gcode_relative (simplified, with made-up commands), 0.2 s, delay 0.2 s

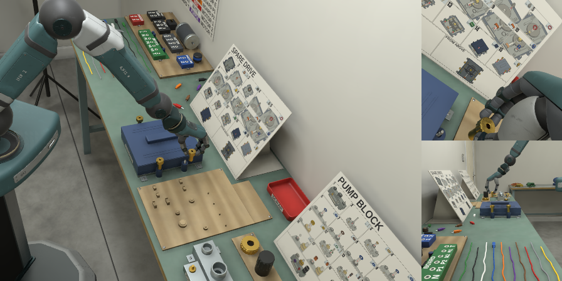R 522 307 113, 2 1 -100, 84 54 3, 17, tips 15 31 124, 24 63 126, 7 63 125. Base. Camera 782 -706 1109, -15 73 -67, 94 30 12

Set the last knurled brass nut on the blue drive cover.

G91 G1 X-2.9 Y2.6 Z-5.5 A0.0 B0.2 C0.6 S2.6
